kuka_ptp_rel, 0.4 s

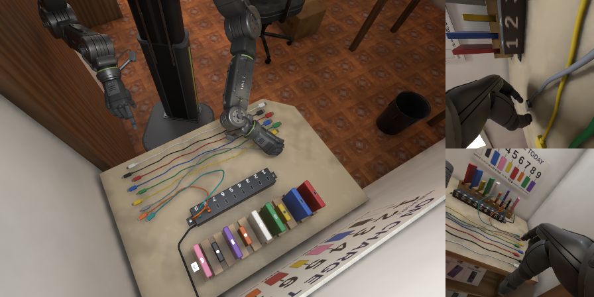R joints 7 10 -51 113 -9 -60 35, 407 81 142, 18 24 -96, 88 39 26, 60, tips 13 -11 103, 13 88 104, 5 36 63, -9 33 56, -18 33 50. L joints -1 32 -9 76 -30 -74 42, 376 542 18, -42 62 -66, -80 -60 -5, 15, tips 14 -19 104, 12 -57 106, 6 -36 61, -8 -34 54, -18 -33 49. Torso joints 936. Base. Camera 763 405 759, -42 -6 -90, -16 99 1

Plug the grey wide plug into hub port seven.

R: PTP_REL {A1 -0.01, A2 -0.02, A3 -0.01, A4 -0.11, A5 -0.03, A6 0.09, A7 0.01}
R: GRIP(60.3)
L: PTP_REL {A1 -0.34, A2 -0.92, A3 4.81, A4 3.13, A5 5.45, A6 0.47, A7 -4.49}
L: GRIP(11.3)
L: SET_thumb({thumb_x -0.9, thumb_y -2.7, thumb_z 0.8})
L: SET_middle({middle_x 0.3, middle_y 0.2, middle_z 1.7})
L: SET_ring({ring_x 0.0, ring_y 0.2, ring_z 1.9})
